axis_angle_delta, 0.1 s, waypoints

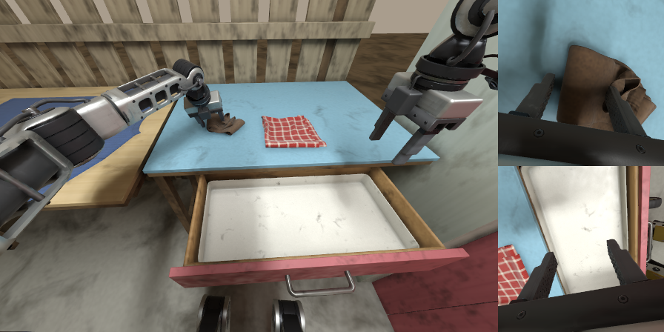R 404 -261 284, 0 0 -100, -99 -14 0, 65. L 672 168 163, 43 -8 -90, 16 -97 16, 66. Base. Head 3 46. Camera 120 4 504, 70 4 -72, 5 -100 0

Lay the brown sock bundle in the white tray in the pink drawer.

right position: 0.1 0.0 -0.1; rotation: 0.89 0.46 0.05 0.2
left position: 0.2 -0.7 -0.9; rotation: -0.04 0.72 -0.69 0.4; gripper: 3.3
base: 0.0 0.0 0.0
